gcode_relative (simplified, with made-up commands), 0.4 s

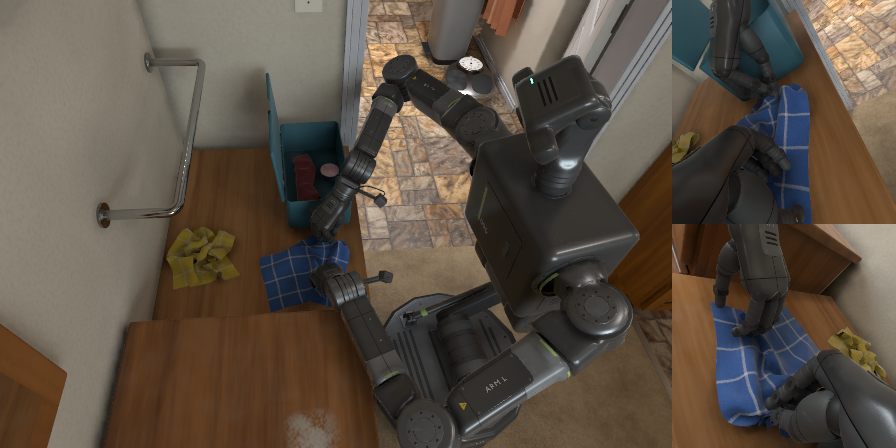R 391 -237 40, 0 0 -100, 87 50 0, 0, tips 15 42 125, 27 49 125, 5 50 126, -12 47 122, -27 49 109. L 410 -85 18, 0 1 -100, -13 99 1, 39, tips 15 -20 124, 21 -74 125, 4 -74 125, -12 -75 121, -27 -77 109. Base. Camera 552 433 1021, -15 -58 -80, -98 21 3

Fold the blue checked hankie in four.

T1 G91 G1 X0.0 Y0.0 Z0.0 A0.0 B0.0 C0.0 S0.6
T2 G91 G1 X-0.2 Y0.0 Z-3.9 A0.0 B0.0 C0.0 S39.3
